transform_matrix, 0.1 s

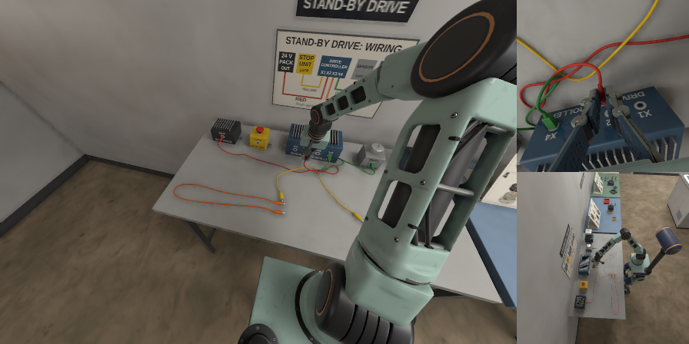R 573 77 64, 26 1 -96, 0 100 1, 10. Base. Camera -8 154 642, 59 16 -79, 25 -97 0
matrix: -0.965 0.003 0.263 0.573 0.006 1.000 0.008 0.077 -0.263 0.010 -0.965 0.064; gripper: 0.010
base: 0.000 0.000 0.000

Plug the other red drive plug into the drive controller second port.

matrix: -0.964 0.002 0.267 0.583 0.005 1.000 0.012 0.079 -0.267 0.012 -0.964 0.062; gripper: 0.000
